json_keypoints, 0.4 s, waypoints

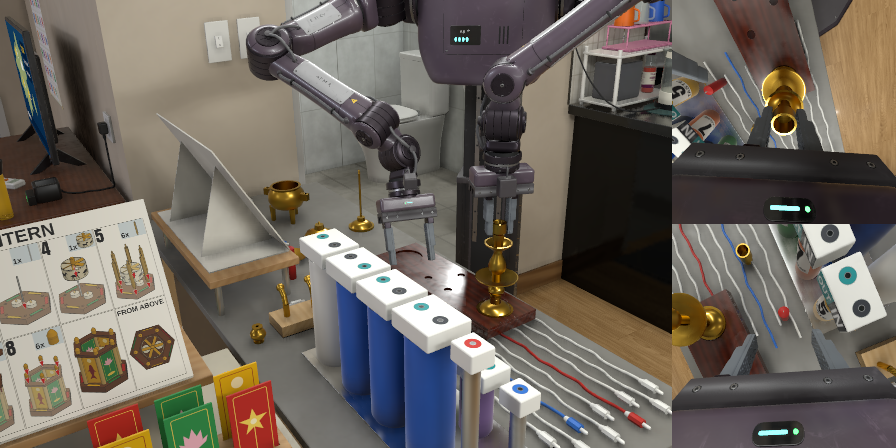R 412 -85 153, 37 21 -91, 50 -87 0, 68. L 370 76 215, 0 0 -100, -40 92 0, 28. Base. Camera 1552 199 733, -86 -33 -39, -34 94 -5
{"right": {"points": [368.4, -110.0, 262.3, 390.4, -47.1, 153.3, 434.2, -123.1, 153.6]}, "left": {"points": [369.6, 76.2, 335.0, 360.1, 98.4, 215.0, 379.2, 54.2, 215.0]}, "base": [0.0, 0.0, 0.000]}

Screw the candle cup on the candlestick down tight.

{"right": {"points": [369.3, -109.8, 261.9, 391.2, -47.0, 152.8, 435.0, -123.0, 153.1]}, "left": {"points": [369.1, 76.2, 336.3, 356.6, 105.9, 216.3, 381.4, 46.7, 216.2]}, "base": [-0.2, 0.0, 0.000]}
